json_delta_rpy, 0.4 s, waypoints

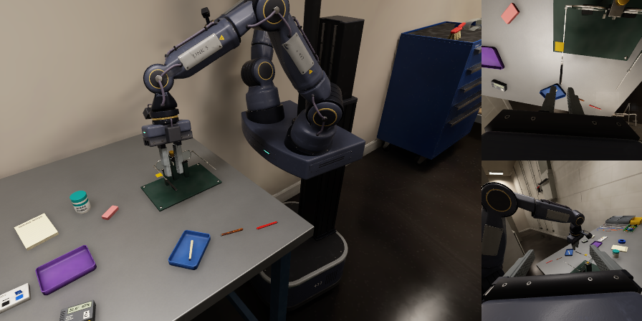R 318 -76 343, 49 87 -7, 86 -49 -11, 110. L 555 217 137, 9 31 -95, -98 -15 -14, 22. Camera 687 869 570, -37 -75 -54, -89 46 -4

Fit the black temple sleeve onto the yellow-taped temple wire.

{"right": {"position": {"x": -0.5, "y": 0.2, "z": 0.2}, "rotation": {"roll": 0.0, "pitch": -0.1, "yaw": 0.0}}, "left": {"position": {"x": -28.8, "y": 18.5, "z": 36.0}, "rotation": {"roll": -4.5, "pitch": -11.0, "yaw": -3.6}}}
